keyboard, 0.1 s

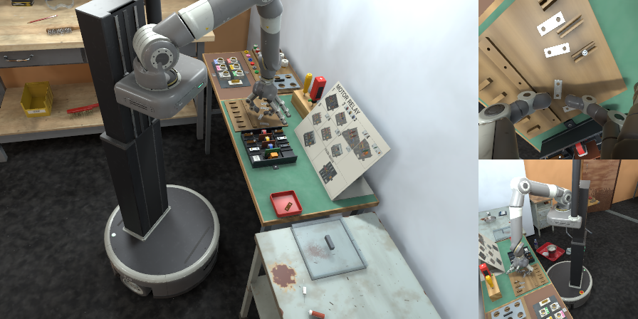R 195 1044 1322, 0 100 0, 92 0 -38, 21, tips 0 -23 158, 30 124 157, 0 21 160, -30 124 157. Base. Camera 1081, 6 72 69, 100 -9 0

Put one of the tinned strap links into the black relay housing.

> d1 f8 w1 x1
